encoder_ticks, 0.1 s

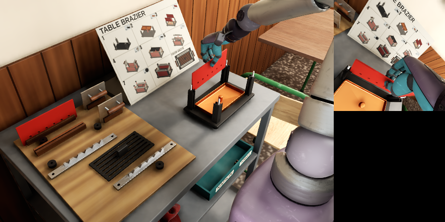R joints 72 31 48 104 -6 19 -32, 524 -235 163, 4 -5 -100, 100 1 4, 0, tips 14 38 123, 21 51 123, 4 54 125, -12 54 122, -28 68 109. Torso joints 681. Base. Camera -28 526 738, 54 -53 -65, -71 -71 0
2868,2399,2589,3230,1977,2268,1684,0,14,38,123,21,51,123,4,54,125,-12,54,122,-28,68,109,681,0,0,2048

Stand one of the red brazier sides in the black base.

2879,2416,2598,3225,1981,2273,1675,0,15,57,115,20,39,118,4,54,125,-12,51,121,-28,68,109,681,0,0,2048
